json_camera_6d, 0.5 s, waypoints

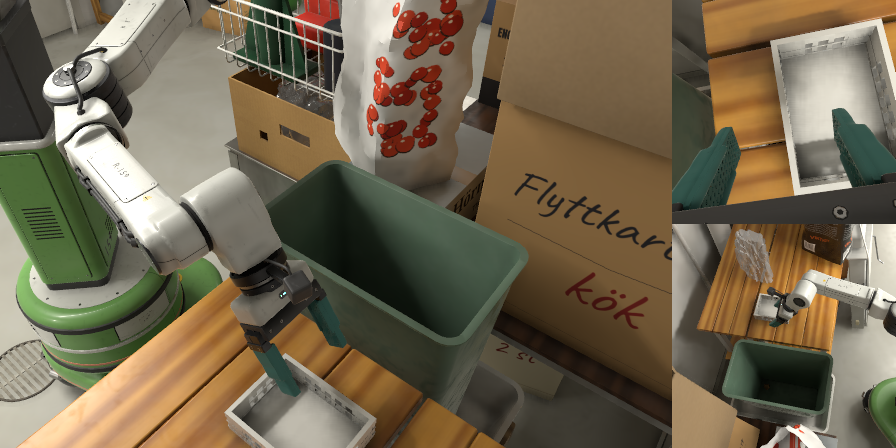R -30 172 713, 42 85 32, -63 53 -57, 79. Camera 679, -1 -73 -68
{"arm": {"position": [-0.030, 0.172, 0.713], "rotation": [0.651, -0.034, -0.759, -0.631, 0.531, -0.566], "gripper": 0.079}}

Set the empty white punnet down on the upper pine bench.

{"arm": {"position": [-0.043, 0.082, 0.681], "rotation": [0.651, -0.033, -0.758, -0.631, 0.531, -0.565], "gripper": 0.094}}
